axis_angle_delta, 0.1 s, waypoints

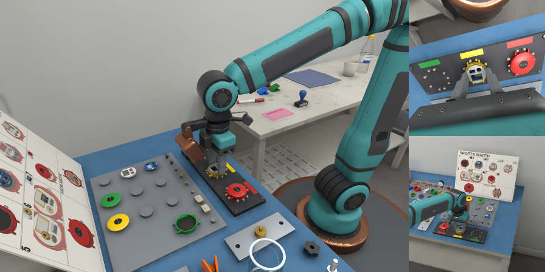R 515 -27 836, 0 0 -100, -20 98 0, 39. Camera 707 527 1302, -23 -82 -53, -96 29 -3

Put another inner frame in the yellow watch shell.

position: 0.1 0.1 0.0; rotation: -0.90 0.43 -0.03 0.3; gripper: 4.8
